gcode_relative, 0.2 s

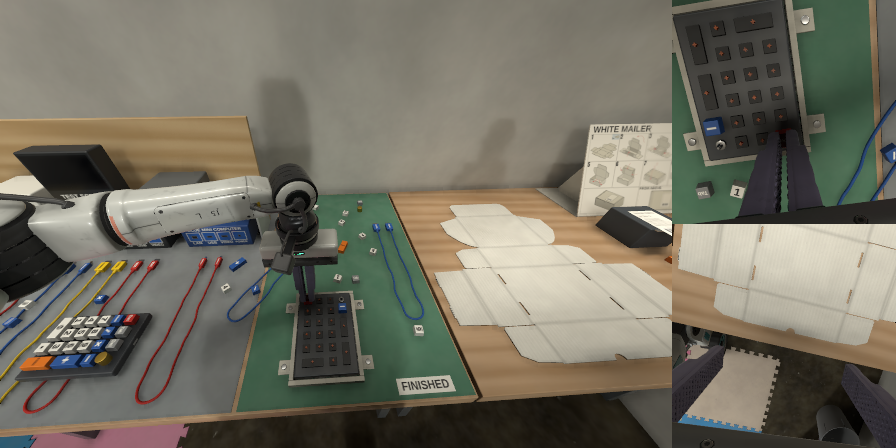R 257 -561 271, 0 0 -100, 0 -100 0, 128. L 442 9 50, 0 0 -100, 9 100 0, 7. Base. Head -8 39. Camera 155 -12 474, 77 -11 -63, -14 -99 0

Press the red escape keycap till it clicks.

T2 G91 G1 X-0.1 Y0.0 Z-6.7 A0.0 B0.0 C0.0 S8.3
